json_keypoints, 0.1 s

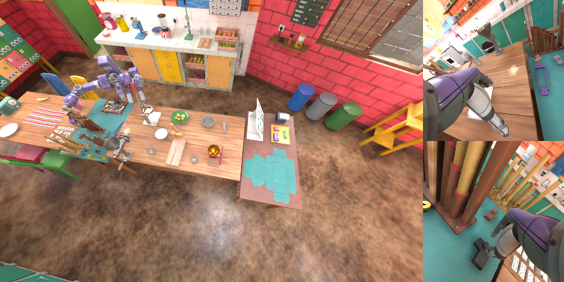R 538 -637 825, 0 0 -100, 98 -22 0, 14, tips 15 26 124, 15 67 126, 7 44 74, -10 40 66. L 579 49 1094, 0 0 -100, -100 0 0, 96, tips 15 12 123, 21 -106 124, 4 -106 125, -13 -107 122. Base. Camera 2065 618 2298, -44 15 -89, 34 94 -1
{"right": {"points": [538.0, -636.7, 945.3, 521.3, -633.4, 825.3, 554.7, -641.0, 825.3], "thumb": [14.8, 26.3, 124.1], "index": [15.5, 67.4, 125.6], "middle": [6.6, 43.8, 74.0], "ring": [-10.0, 40.0, 66.0]}, "left": {"points": [579.4, 49.1, 1214.2, 521.4, 49.0, 1094.2, 637.4, 48.9, 1094.2], "thumb": [15.1, 12.0, 123.1], "index": [21.1, -105.7, 124.2], "middle": [4.0, -106.2, 125.3], "ring": [-12.5, -106.9, 121.5]}, "base": [0.0, 0.0, 0.000]}

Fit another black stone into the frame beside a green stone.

{"right": {"points": [538.1, -636.7, 940.3, 521.3, -633.3, 820.3, 554.7, -641.0, 820.3], "thumb": [15.0, 26.5, 124.5], "index": [15.4, 67.5, 125.6], "middle": [6.6, 43.7, 73.6], "ring": [-10.0, 39.9, 66.1]}, "left": {"points": [579.5, 49.1, 1214.2, 521.4, 48.9, 1094.2, 637.4, 48.8, 1094.1]}, "base": [-0.2, 0.1, 0.000]}
